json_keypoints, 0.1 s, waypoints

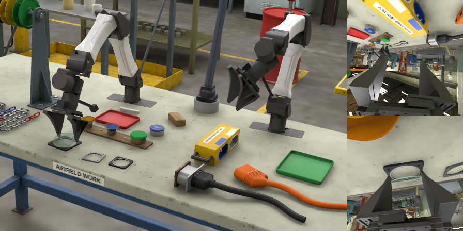R 513 -325 23, 45 -3 -89, 10 99 1, 71. L 334 196 182, 49 -61 -63, 80 59 5, 75. Camera 2059 619 876, -86 -32 -39, -37 93 6
{"right": {"points": [458.5, -320.5, 129.3, 508.4, -369.6, 21.8, 517.7, -279.4, 23.2]}, "left": {"points": [275.2, 269.1, 257.1, 372.0, 224.5, 184.2, 295.5, 168.3, 179.1]}}

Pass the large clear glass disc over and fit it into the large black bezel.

{"right": {"points": [459.6, -320.7, 129.9, 508.4, -369.0, 21.8, 517.7, -280.0, 23.3]}, "left": {"points": [275.3, 268.1, 257.2, 371.9, 223.0, 184.5, 295.0, 167.4, 178.9]}}
